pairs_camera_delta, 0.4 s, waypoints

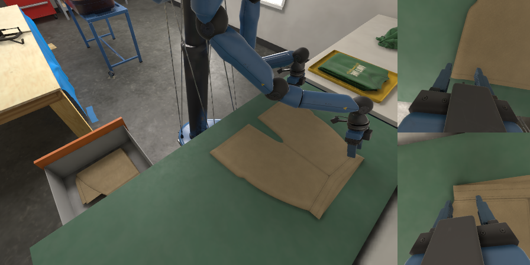R 696 80 813, 31 82 48, -74 53 -41, 57. L 538 -216 1044, 16 73 66, -76 52 -39, 56. Base. Camera 970, -2 -61 -79

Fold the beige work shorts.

R: position x=+7 y=+2 z=+0 rotation rx=+0.1 ry=+1.7 rz=+0.7 | L: position x=-1 y=+0 z=+1 rotation rx=+0.0 ry=+0.0 rz=+0.1
